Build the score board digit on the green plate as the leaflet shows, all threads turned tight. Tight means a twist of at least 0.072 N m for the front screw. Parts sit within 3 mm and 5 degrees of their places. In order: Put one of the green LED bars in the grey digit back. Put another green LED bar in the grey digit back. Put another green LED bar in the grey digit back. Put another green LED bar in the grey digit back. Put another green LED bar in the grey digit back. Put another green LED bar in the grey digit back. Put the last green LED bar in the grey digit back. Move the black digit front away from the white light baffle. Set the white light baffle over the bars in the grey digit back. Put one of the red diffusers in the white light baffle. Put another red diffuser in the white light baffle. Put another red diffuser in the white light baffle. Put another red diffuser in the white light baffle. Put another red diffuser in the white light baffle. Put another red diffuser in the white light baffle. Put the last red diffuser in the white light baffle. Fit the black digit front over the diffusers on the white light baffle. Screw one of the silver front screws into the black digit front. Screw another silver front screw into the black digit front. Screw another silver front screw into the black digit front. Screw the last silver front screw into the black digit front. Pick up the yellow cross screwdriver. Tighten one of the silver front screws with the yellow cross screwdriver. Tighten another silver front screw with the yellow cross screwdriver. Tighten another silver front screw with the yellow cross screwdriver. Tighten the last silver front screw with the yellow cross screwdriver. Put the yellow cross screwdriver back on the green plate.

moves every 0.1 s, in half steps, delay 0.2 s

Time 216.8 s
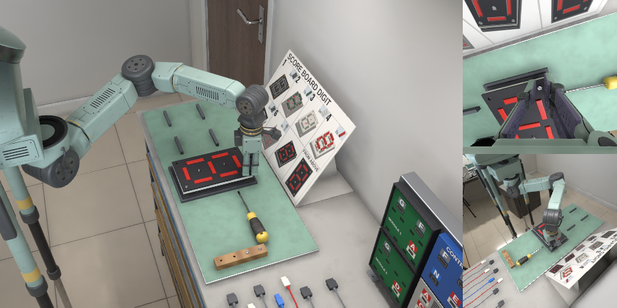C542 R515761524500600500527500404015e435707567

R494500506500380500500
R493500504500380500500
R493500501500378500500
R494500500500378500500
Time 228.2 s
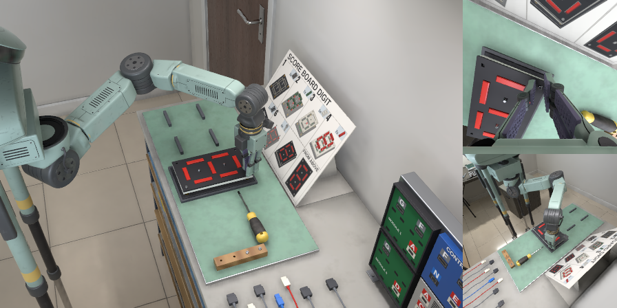C542 R514761525500600500580500441015e434705567

R493500501500378500500
R493498499500382500500
R494500497500380500500e492478497
R496500499500406500500
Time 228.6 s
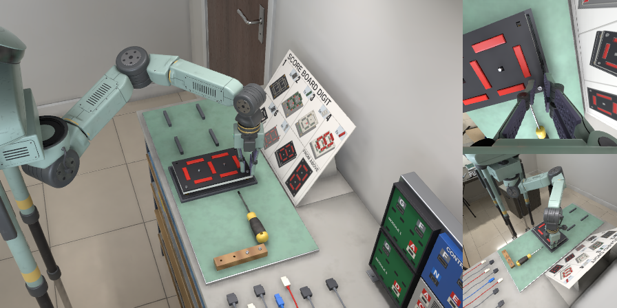C542 R513761526500600500597500524015e432699566

R497500500500452500500
R499500499500486500500
hold
hold
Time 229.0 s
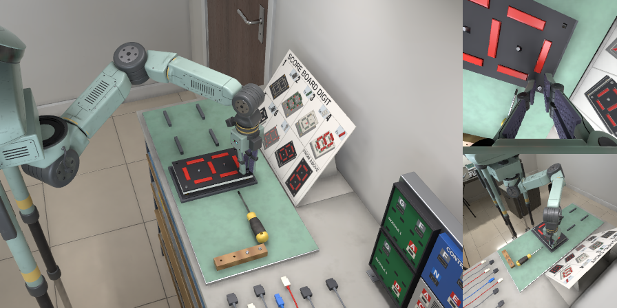C542 R512761525500600500578500563015e432696566

R501500501500502500485
hold
R500502500
hold
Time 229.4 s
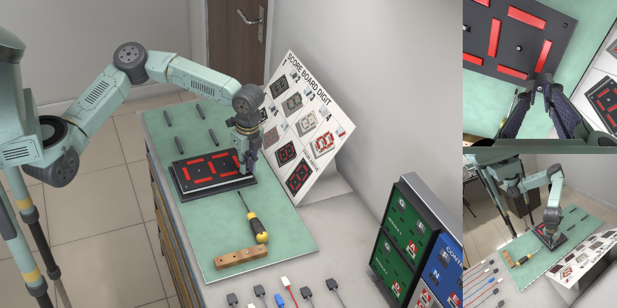C542 R512761525500600500578500562009e432696566

hold
hold
R501502501500526500500
R504502501500572500500
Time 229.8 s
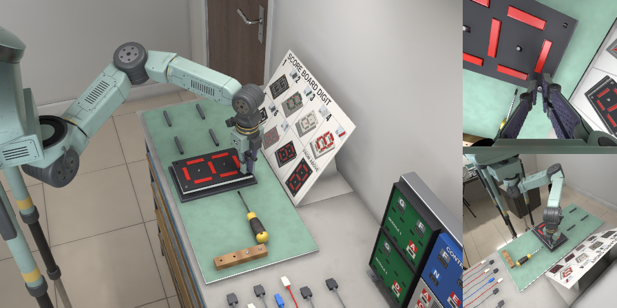C542 R512761525500600500578500562008e432696566

R507502501500606500500
R507500501500622500500
R507500499500624500500
R506500497500622500500
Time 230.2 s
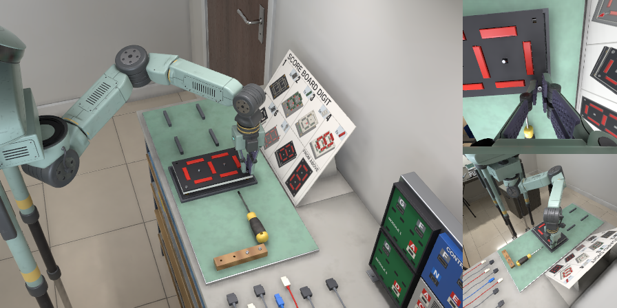C542 R513761526500600500600500501008e433701566

R506500497500622500500
R504500496500624500500
R503500494500620500500
R501500493499620501500
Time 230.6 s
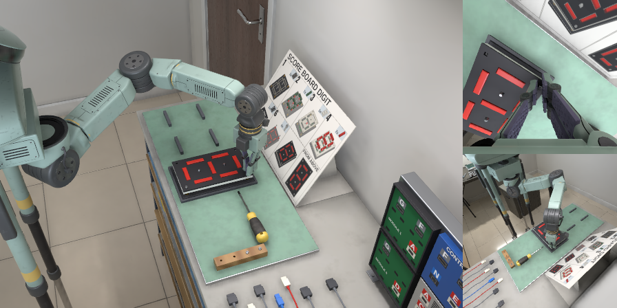C542 R515761525500600500565500424008e435705567

R500500494499622501500
R499500493500624500500
R497500494500620500500e507524501
R497500494500622500500
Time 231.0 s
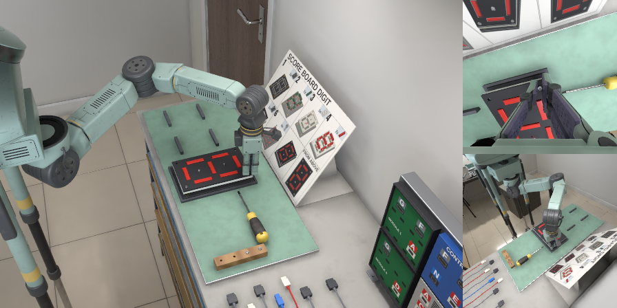C542 R515761524500600500484500401008e436709567

R494500494500622500500
R494500497500622500500
R493500499501622501500
R493500499501622501500
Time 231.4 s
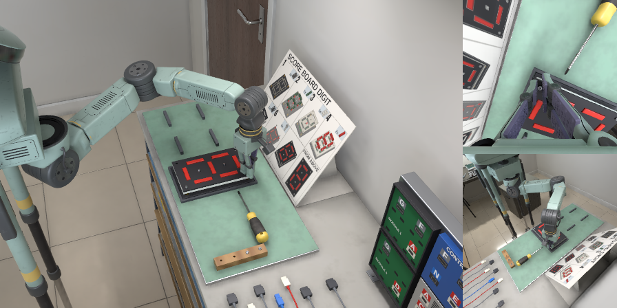C542 R514761522501600500414500450008e437713568

R493500501501620501500
R494500503500620500500
R494500503500596500510
R497498503500550500507
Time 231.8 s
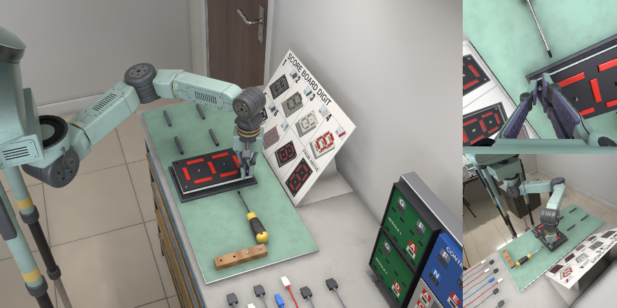C542 R513761522500600500406500534008e436716568

hold
hold
R501500499500474500500
R504500499500428500500
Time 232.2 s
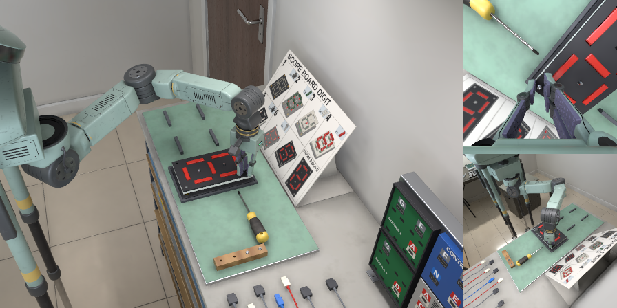C542 R512761523500600500416500554015e436716569

R506500497500392500500
R507500499500380500500e506494494
R507500501500378500500
R507500501500380500500
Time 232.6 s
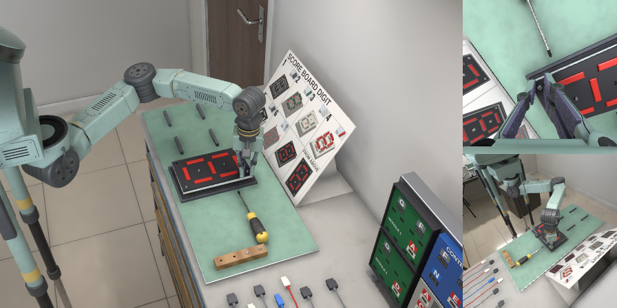C542 R514761522500600500401500490015e437714568

R506500503500380500500
R504500504499380499500
R503500506499376499500
R501500507500378500500
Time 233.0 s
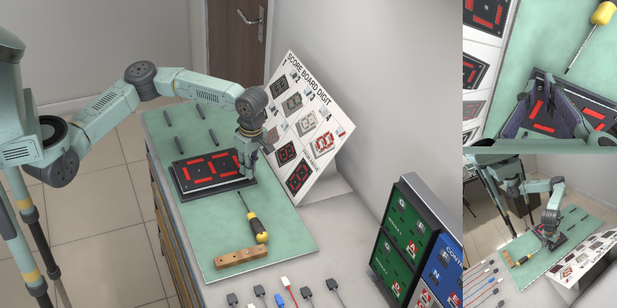C542 R515761523500600500443500418015e437712567

R501500507500378500500
R500498506500380500500
R497500506500380500500
R497500506500378500500
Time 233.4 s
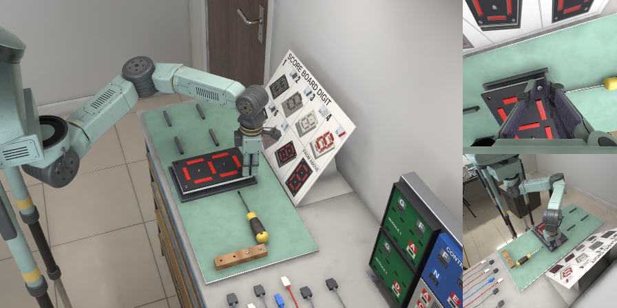C542 R515761524500600500527500404015e436708567

R494500506500380500500
R494500506500378500500e490484501
R494500503500378500500
R494500500500378500500
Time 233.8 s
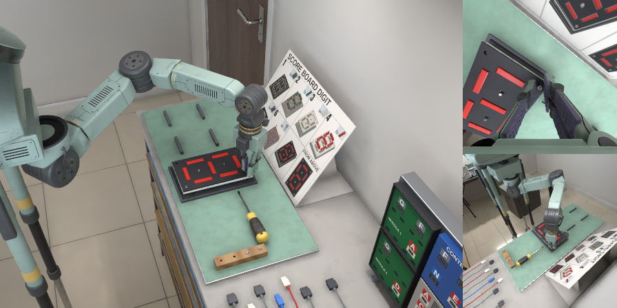C542 R514761525500600500591500459015e434703567

R493498499500380500500
R493500499500380500500
R496500499500404500500
R499500499500452500500
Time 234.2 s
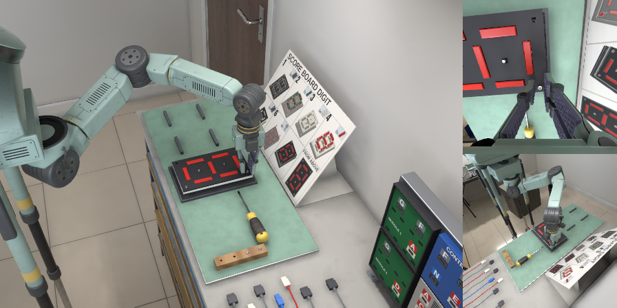C542 R513761525500600500590500545015e432698566

hold
hold
hold
R500500500500500500485
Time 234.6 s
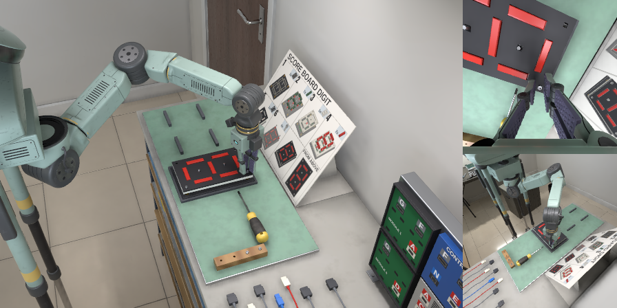C542 R512761525500600500578500562015e432696565

hold
R500502500
hold
hold
hold
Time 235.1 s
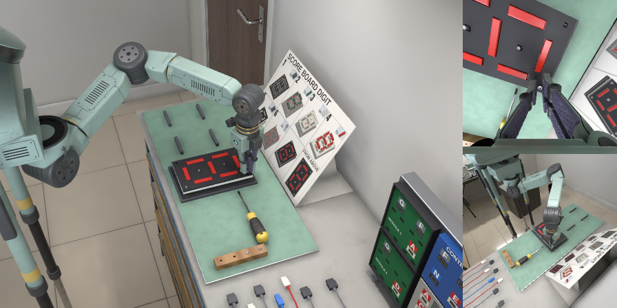C542 R512761525500600500578500563008e432696565

R501502501500526500500
R503502503500574500500
R506502503500608500500
R507502501500618500500
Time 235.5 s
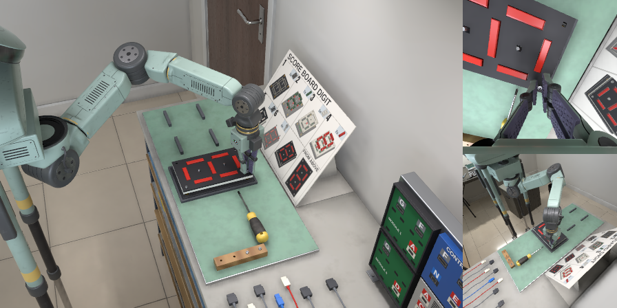C542 R513761525500600500586500551008e432698566

R506502500500622500500
R507502499500624500500e510532504
R506502497500622500500
R504502496500624500500
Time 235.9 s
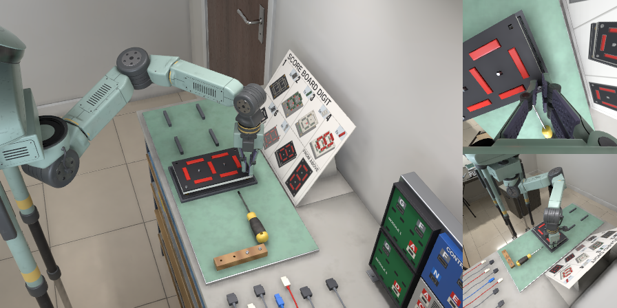C542 R514761525500600500595500469008e434703567

R504500496500622500500
R503500494500620500500
R501500493500620500500
R500500494500622500500
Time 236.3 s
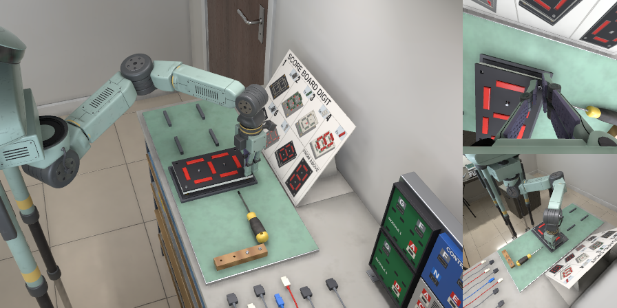C542 R515761525500600500537500407008e436708567

R499500493500622500500
R497500494500622500500
R496500496500620500500
R496500496500620500500
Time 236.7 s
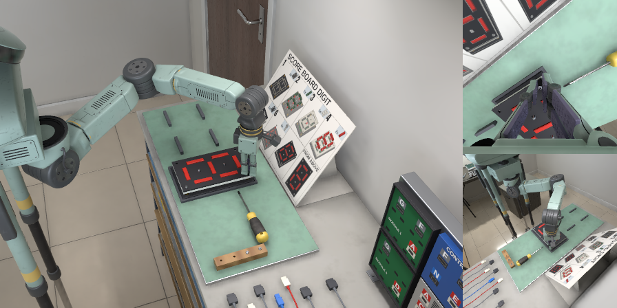C542 R515761523500600500452500412008e436711567

R494500497500622500500
R493500499501624501500
R494500500501620501500
R493500501500622500500
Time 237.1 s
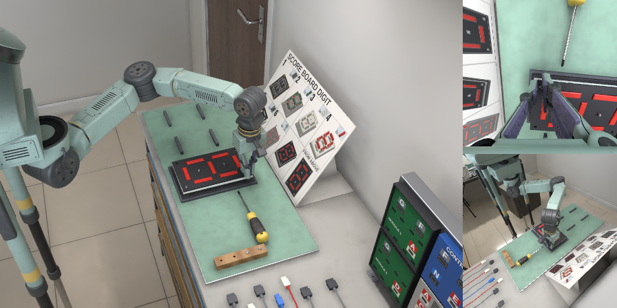C542 R514761522501600500402501480008e436714568

R496500501499594501510e499516504
R499498501500550500507
R500498500501514501500
hold
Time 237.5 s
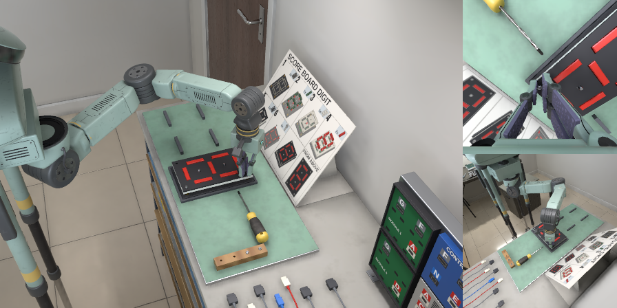C542 R513761523500600500415500552010e436717569

R501500499500474500500
R503502500500428500500
R504500499500392500500
R507500499500380500500
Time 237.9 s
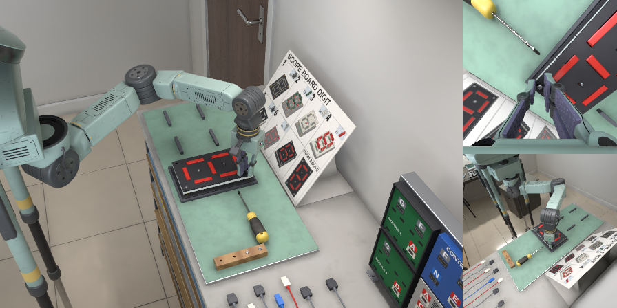C542 R513761523500600500409500542015e437716568

R507500499499378499500
R506500503499380499500e503492497
R504500504500376500500
R504500504500378500500
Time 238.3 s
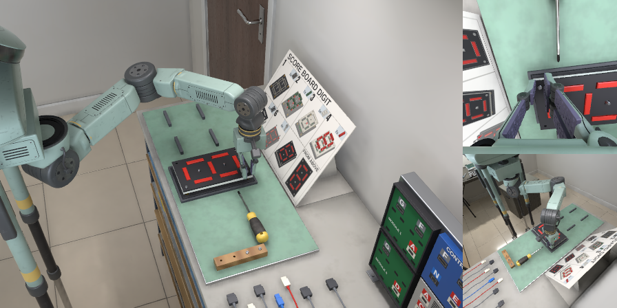C542 R514761522500600500409500459015e437713567

R504500504500380500500
R503500509500378500500
R501500507500380500500
R499498507500378500500
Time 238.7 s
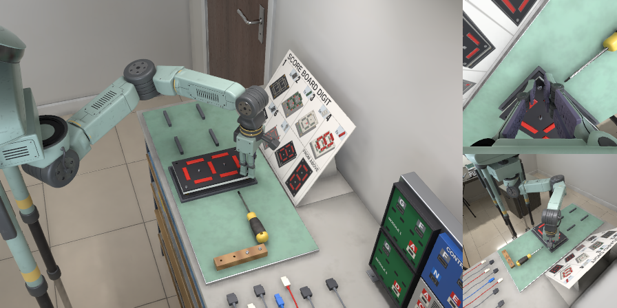C542 R515761523500600500473500404015e436710567

R497498506500378500500
R497500506500378500500e490484501
R496500504500378500500
R493502504500378500500
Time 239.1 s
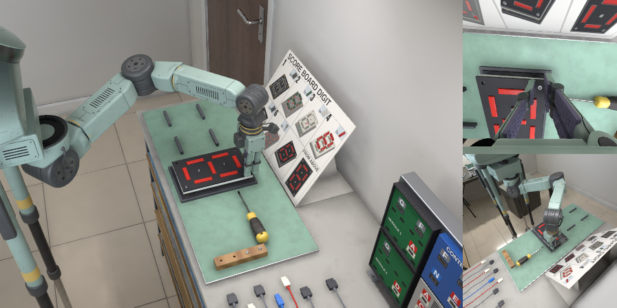C542 R515761525500600500557500418015e435706567

R494500503500380500500
R494500503500380500500
R493498499500382500500e492478497
R493500499500380500500
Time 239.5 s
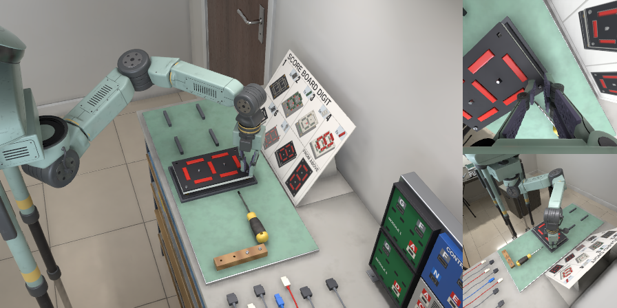C542 R514761526500600500600500492015e433701567

R494500497500404500500
R499500499500450500500
hold
R500500500500498500500
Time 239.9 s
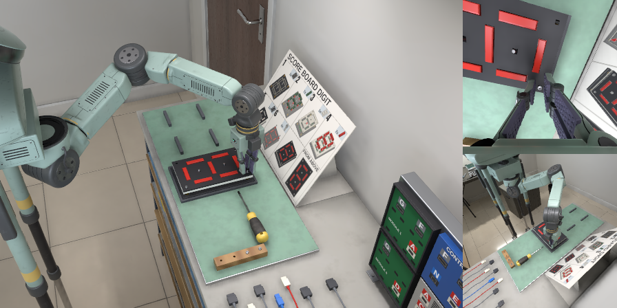C542 R512761525500600500579500561015e432697566

hold
hold
R500500500500502500485
hold
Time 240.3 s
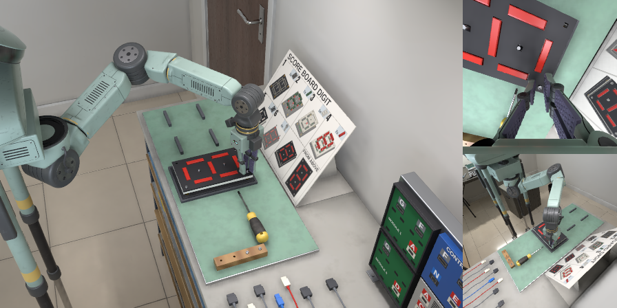C542 R512761525500600500578500563015e432697566

R500502500
hold
hold
hold
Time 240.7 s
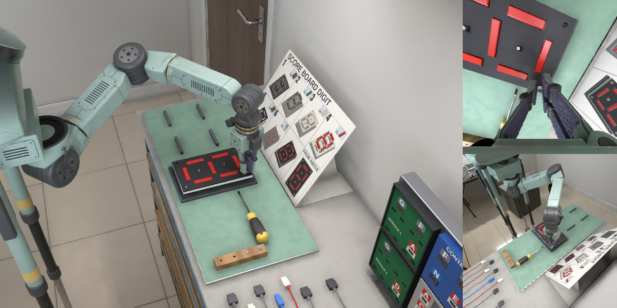C542 R512761525500600500578500562008e432697566

R501502501500526500500
R504502501500572500500
R506502503500606500500
R507502501500618500500
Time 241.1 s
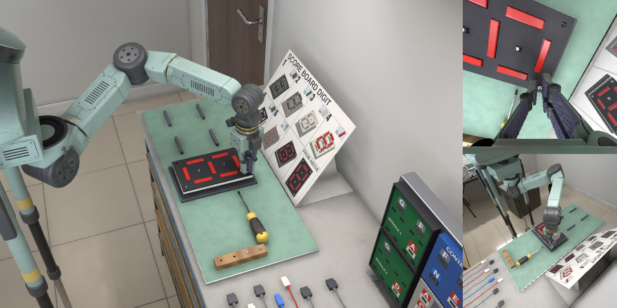C542 R513761525500600500586500551008e432698566

R507502499500620500500
R506500497500622500500
R506500497500624500500
R504500496500622500500
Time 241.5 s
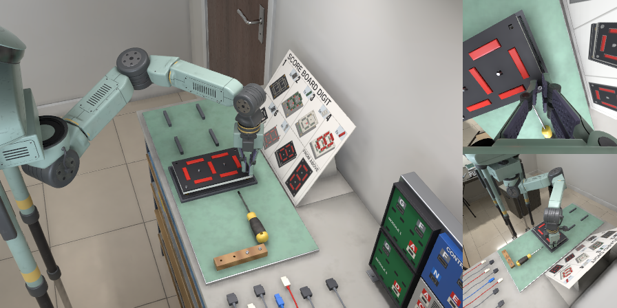C542 R514761526500600500595500470008e434704567

R503500494500622500500
R503500494500622500500
R501500493500624500500
R499500493500622500500e507524501
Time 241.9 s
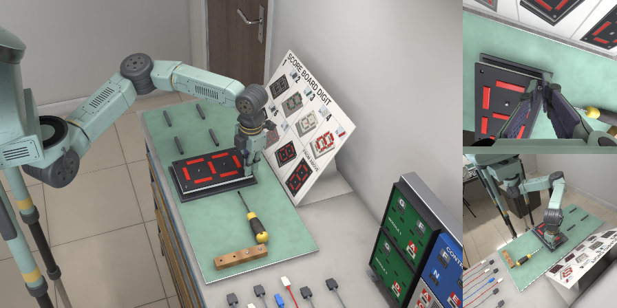C542 R515761525500600500537500407008e436708567

R499500493500620500500
R497500494500620500500
R496500496500620500500
R494500497500622500500
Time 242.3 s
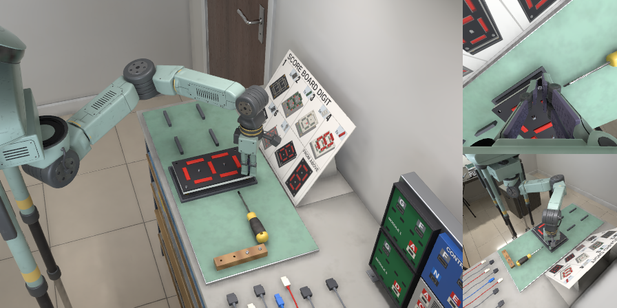C542 R515761523500600500452500412008e437712567

R494500497500620500500
R493500499500622500500
R494500500500622500500
R493500501501620501500
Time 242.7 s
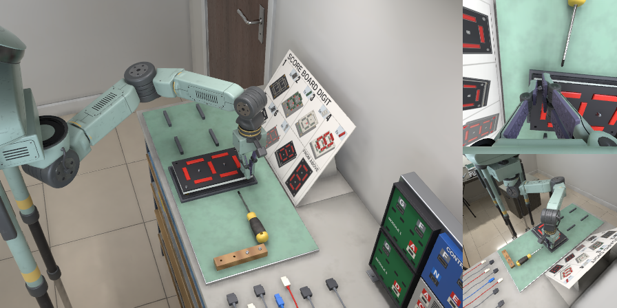C542 R514761522500600500402500480008e437715568

R494500503501596501510
R499498501500548500507
R500498500
hold
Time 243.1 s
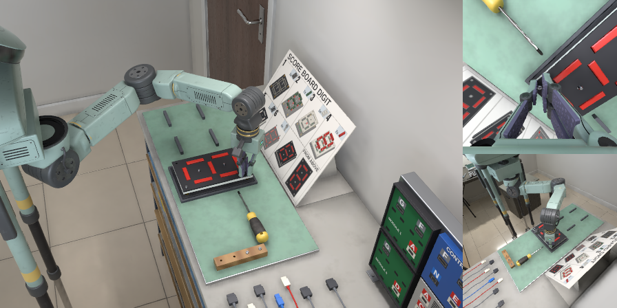C542 R513761523500600500415500552012e436716569

R501500499500472500500
R504500499500426500500
R506500497500390500500e504494496
R506500500500380500500
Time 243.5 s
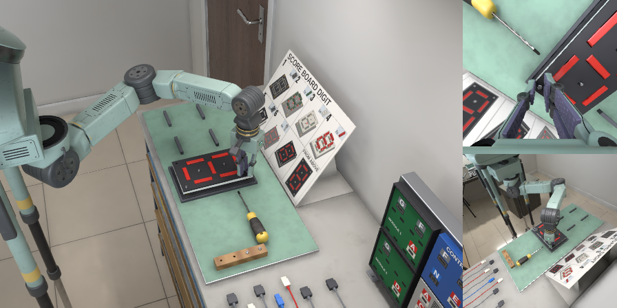C542 R513761522500600500409500541015e436715568

R506500500500402500500
R503500500500450500500
hold
hold
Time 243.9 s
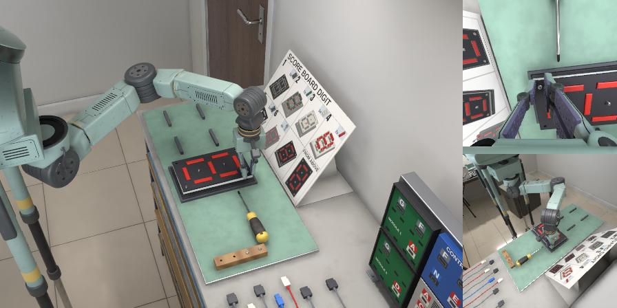C542 R514761522500600500405500469015e437714567

hold
R500500500500500500485
R500502500
hold
hold
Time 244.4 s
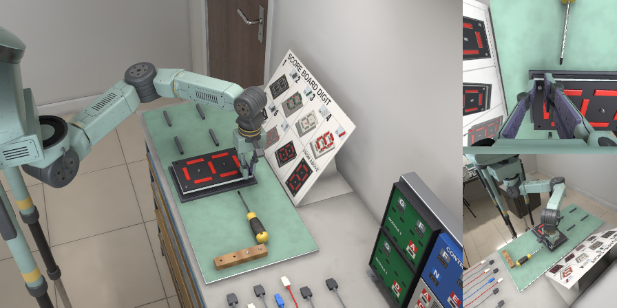C542 R514761522500600500406500467014e437714568

hold
hold
hold
hold
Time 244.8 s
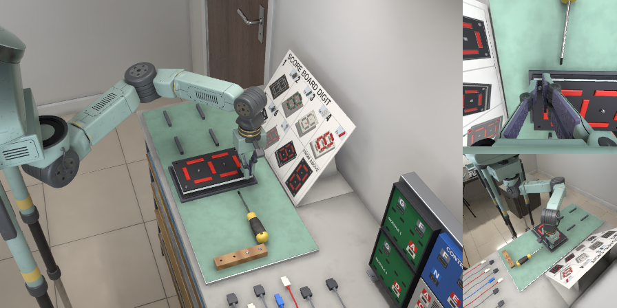C542 R514761522500600500406500467008e437714568

R499500501500528500500
R496500501500576500500
R494500500500610500500
R493500501500622500500
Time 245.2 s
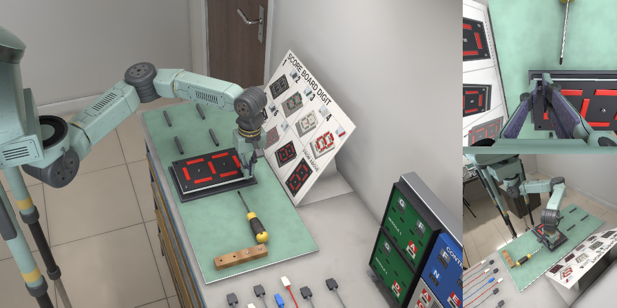C542 R514761522500600500402500481008e437715568

R494500503500598500500
R499500501500550500500
hold
R500500500
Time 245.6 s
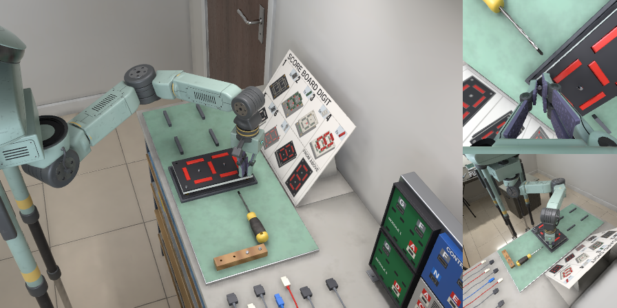C542 R513761523501600500414501552008e436717569

hold
R500500500501500501510
R500500500501500501507
R500500500500500500500
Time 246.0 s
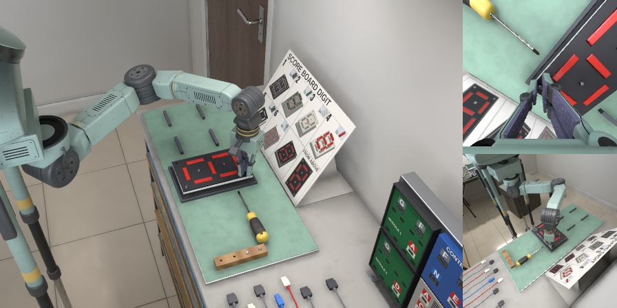C542 R513761523500600500416500554008e436717568

hold
R499492499
R500476497500498500500e500470494
R500466486500488500500e497454491
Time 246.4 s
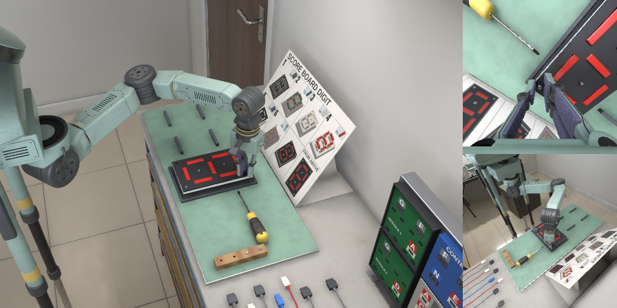C542 R512761523500600500416500554015e436716568

R500464469500472500500
R499476450500454500500
R499488434500440500500
R499498425500432500500
